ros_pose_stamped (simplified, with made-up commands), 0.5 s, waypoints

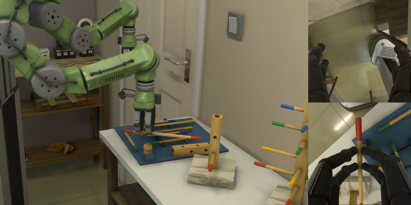R 412 -80 119, 1 0 -100, 20 98 0, 4, tips 19 -10 146, 18 10 146, -18 10 146, -18 -10 146. L 331 477 188, 0 0 -100, 13 -99 0, 126, tips 18 74 147, 18 -74 147, -18 -74 147, -18 74 147. Base. Camera 414 -1392 712, 2 94 -35, 100 -1 3
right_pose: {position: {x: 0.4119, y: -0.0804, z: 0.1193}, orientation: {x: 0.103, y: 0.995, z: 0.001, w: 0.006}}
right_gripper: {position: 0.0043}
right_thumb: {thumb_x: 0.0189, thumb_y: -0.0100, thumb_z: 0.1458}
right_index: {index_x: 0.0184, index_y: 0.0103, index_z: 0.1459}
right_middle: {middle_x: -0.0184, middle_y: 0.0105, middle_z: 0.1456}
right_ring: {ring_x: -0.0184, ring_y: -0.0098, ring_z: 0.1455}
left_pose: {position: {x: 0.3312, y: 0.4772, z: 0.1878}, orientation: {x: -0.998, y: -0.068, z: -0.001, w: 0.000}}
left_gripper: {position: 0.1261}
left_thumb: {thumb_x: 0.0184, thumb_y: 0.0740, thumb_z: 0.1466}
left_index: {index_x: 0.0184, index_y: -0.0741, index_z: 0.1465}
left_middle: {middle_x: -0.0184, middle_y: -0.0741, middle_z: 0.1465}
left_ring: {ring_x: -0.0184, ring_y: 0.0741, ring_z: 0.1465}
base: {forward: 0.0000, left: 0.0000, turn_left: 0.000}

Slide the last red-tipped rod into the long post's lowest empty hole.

right_pose: {position: {x: 0.4237, y: -0.1065, z: 0.1233}, orientation: {x: 0.128, y: 0.992, z: -0.004, w: 0.005}}
right_gripper: {position: 0.0000}
right_thumb: {thumb_x: 0.0189, thumb_y: 0.0026, thumb_z: 0.1399}
right_index: {index_x: 0.0184, index_y: -0.0084, index_z: 0.1370}
right_middle: {middle_x: -0.0184, middle_y: -0.0081, middle_z: 0.1367}
right_ring: {ring_x: -0.0184, ring_y: 0.0079, ring_z: 0.1367}
left_pose: {position: {x: 0.3318, y: 0.4775, z: 0.1876}, orientation: {x: -0.998, y: -0.067, z: -0.001, w: 0.000}}
base: {forward: 0.0000, left: 0.0004, turn_left: 0.000}
